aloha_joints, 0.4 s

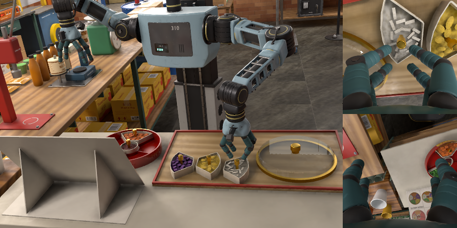R joints 4 118 18 121 -55 93 125, 351 -319 331, 0 0 -100, 0 100 0, 112, tips 19 -66 131, 19 66 131, -19 66 131, -19 -66 131. L joints 90 67 -105 85 -86 82 -67, 467 406 77, -12 -1 -99, 8 -100 0, 27, tips 19 22 131, 19 -21 131, -19 -22 131, -19 21 131. Torso joints 713. Base. Camera 1523 802 751, -78 -47 -42, -46 88 -12
[1.567, 1.163, -1.825, 1.492, -1.501, 1.423, -1.170, 0.24, 0.019, 0.022, 0.131, 0.019, -0.021, 0.131, -0.019, -0.022, 0.131, -0.019, 0.021, 0.131, 0.070, 2.061, 0.312, 2.103, -0.956, 1.623, 2.181, 1.00, 0.019, -0.066, 0.131, 0.019, 0.066, 0.131, -0.019, 0.066, 0.131, -0.019, -0.066, 0.131, 0.713, 0.000, 0.000, 0.000]

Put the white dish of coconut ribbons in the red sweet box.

[1.567, 1.157, -1.824, 1.491, -1.500, 1.424, -1.165, 0.24, 0.019, 0.022, 0.131, 0.019, -0.021, 0.131, -0.019, -0.021, 0.131, -0.019, 0.021, 0.130, 0.070, 2.061, 0.312, 2.103, -0.956, 1.623, 2.181, 1.00, 0.019, -0.066, 0.131, 0.019, 0.066, 0.131, -0.019, 0.066, 0.131, -0.019, -0.066, 0.131, 0.713, 0.000, 0.000, 0.000]
